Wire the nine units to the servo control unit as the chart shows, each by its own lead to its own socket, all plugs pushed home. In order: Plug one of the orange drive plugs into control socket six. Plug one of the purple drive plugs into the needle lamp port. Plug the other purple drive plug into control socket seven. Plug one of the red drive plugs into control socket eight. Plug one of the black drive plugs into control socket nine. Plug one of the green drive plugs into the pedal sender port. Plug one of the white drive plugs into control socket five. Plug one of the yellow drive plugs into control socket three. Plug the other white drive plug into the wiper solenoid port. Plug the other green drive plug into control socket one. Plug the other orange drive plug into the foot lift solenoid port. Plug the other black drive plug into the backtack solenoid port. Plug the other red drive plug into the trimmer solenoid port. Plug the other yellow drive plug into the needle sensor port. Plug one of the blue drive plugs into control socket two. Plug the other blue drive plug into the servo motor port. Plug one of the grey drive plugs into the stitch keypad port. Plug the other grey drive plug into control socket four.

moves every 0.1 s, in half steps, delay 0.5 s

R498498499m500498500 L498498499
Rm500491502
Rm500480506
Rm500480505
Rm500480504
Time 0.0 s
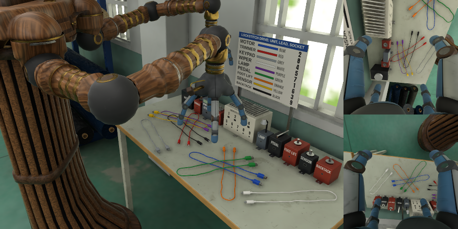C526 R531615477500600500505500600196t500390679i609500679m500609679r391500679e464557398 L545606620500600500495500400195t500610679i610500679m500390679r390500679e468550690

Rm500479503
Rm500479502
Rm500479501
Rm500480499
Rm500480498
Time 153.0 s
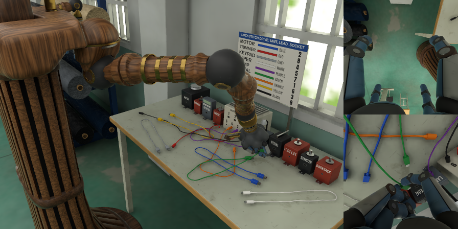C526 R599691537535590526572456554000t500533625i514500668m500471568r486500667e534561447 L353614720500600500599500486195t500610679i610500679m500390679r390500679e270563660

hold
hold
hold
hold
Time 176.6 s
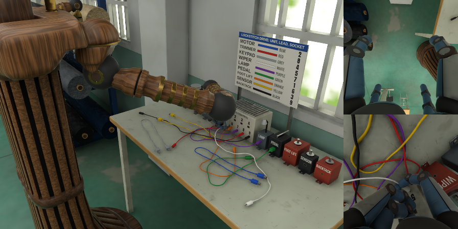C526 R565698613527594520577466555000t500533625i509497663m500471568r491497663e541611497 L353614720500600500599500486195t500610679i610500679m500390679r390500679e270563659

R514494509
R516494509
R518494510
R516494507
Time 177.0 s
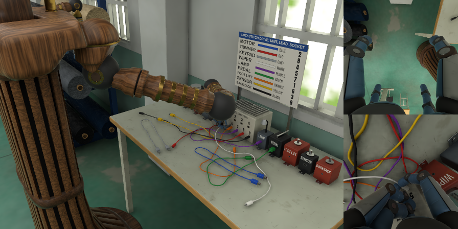C526 R566697614527594520577467555000t500533625i509493663m500471568r491494663e541610498 L353614720500600500599500486195t500610679i610500679m500390679r390500679e270563659

hold
hold
R515496505
hold
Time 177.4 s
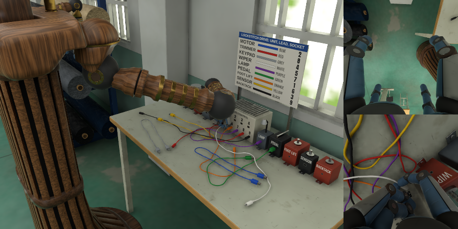C526 R567697615528594520576466555000t500533625i509492663m500471568r491492663e541610499 L353614720500600500599500486195t500610679i610500679m500390679r390500679e270563660

hold
R510496501i492505494m501503491r509505494
R503498499
R497500495
R494500492
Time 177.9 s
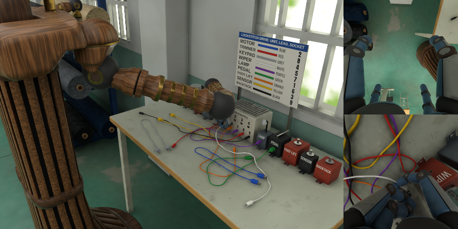C526 R568697615528594521576465554000t500532625i509491663m500471568r491491663e541610499 L353614720500600500599500486195t500610679i610500679m500390679r390500679e270563660

R490500491e501496498
R489502490500500500500i495500496r505500496e501496498
R490500491
hold
hold
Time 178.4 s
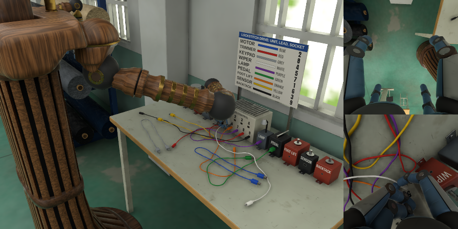C526 R567697615528594520576465555000t500533625i510493663m499471569r491493663e541611498 L353614720500600500599500486195t500610679i610500679m500390679r390500679e270563660

Rr504499497
Ri496500497r504500497
Ri496501497
Rr504501497
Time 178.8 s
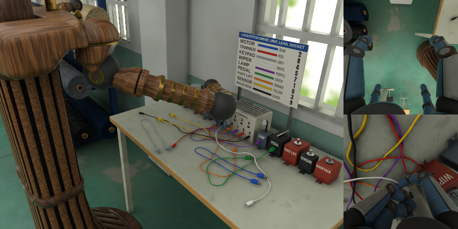C526 R565698613528594520576466555000t500533625i509495662m499471569r491495663e542610497 L353614720500600500599500486195t500610679i610500679m500390679r390500679e270563659

Ri495501497
Ri504500503r496500503
Ri502500500r498500500
Ri502502500r498502500
Ri504503503r496503503
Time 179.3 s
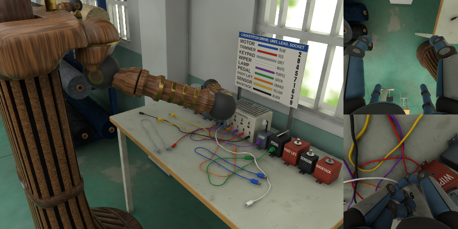C526 R565698613528594520576466555000t500533625i509496662m499471569r491496663e541610497 L353614720500600500599500486195t500610679i610500679m500390679r390500679e270563659

Ri504503503r496503503
hold
Ri504501503r496501503
Ri504501502r496501503
Ri504500502
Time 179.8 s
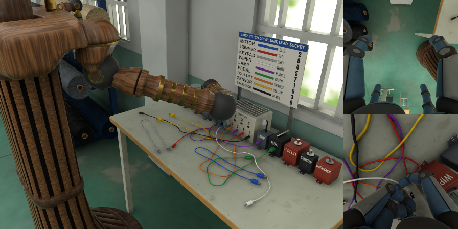C526 R565697613528594520576466555000t500533625i512498663m499471569r489498663e541610497 L353614720500600500599500486195t500610679i610500679m500390679r390500679e270563659

Ri504500502r496501502
R501500498i504500502r496501502
Ri504500502r496501502
Ri504500502r496500502
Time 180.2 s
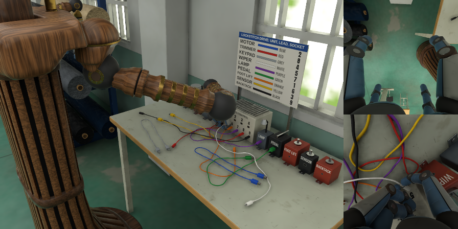C526 R565697613528594520576466555000t500533625i516500667m499471569r485500667e541610497 L353614720500600500599500486195t500610679i610500679m500390679r390500679e270563659

R499498497i505500503r495500503
R494488494i505500503
R485474489i505500503r495499503
R468448488500496500500i505500502r495499503
